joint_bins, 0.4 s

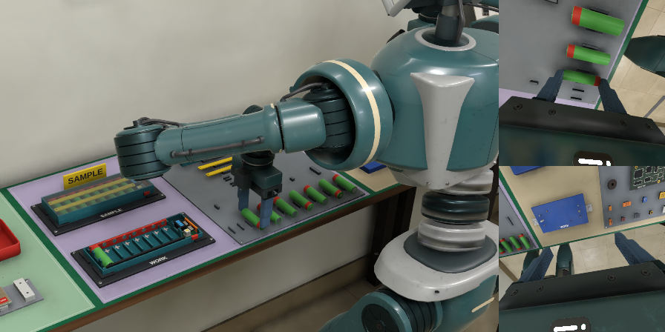R joints 101 82 -87 131 -79 100 -129, 313 -322 221, -1 -1 -100, -1 -100 1, 110. L joints 69 56 -98 135 -117 81 -8, 282 186 25, 0 0 -100, -100 1 0, 63. Torso joints 390. Base. Camera -739 1025 934, 67 -54 -52, -60 -80 5

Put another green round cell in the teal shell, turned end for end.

128 128 128 128 128 128 128 255 137 140 141 137 146 137 148 122 128 128 128 128
